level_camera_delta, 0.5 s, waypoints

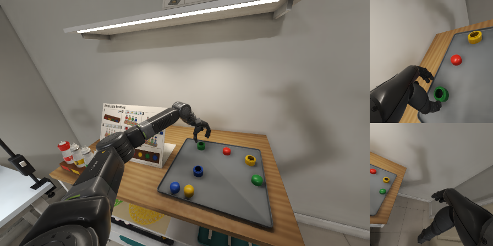R 374 104 113, 0 100 0, 64 0 77, 96, tips 15 -12 123, 21 106 124, 4 106 125, -13 107 122, -28 104 102. L 61 437 602, 0 100 0, -84 0 -54, 59, tips 16 -10 124, 24 -84 125, 6 -83 125, -10 -40 66, -21 -39 59. Base. Camera 511, -4 49 87, 100 7 0

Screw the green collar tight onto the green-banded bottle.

R500500500500500500500t500500500 L498546500501500500500t500500500m500500500r500500500l500500500 B500500500
